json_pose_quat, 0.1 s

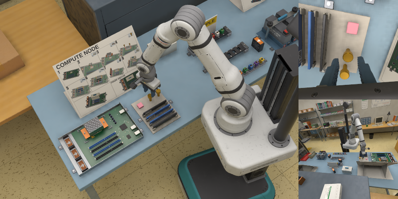R 342 -301 83, 0 0 -100, 49 -87 0, 36. Base. Camera 578 657 1558, -13 -52 -84, -94 33 -6
{"arm": {"position": [0.342, -0.301, 0.083], "rotation": [0.001, 0.968, 0.251, -0.003], "gripper": 0.036}, "base": [0.000, 0.000, 0.000]}

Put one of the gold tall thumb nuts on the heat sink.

{"arm": {"position": [0.344, -0.302, 0.068]}}
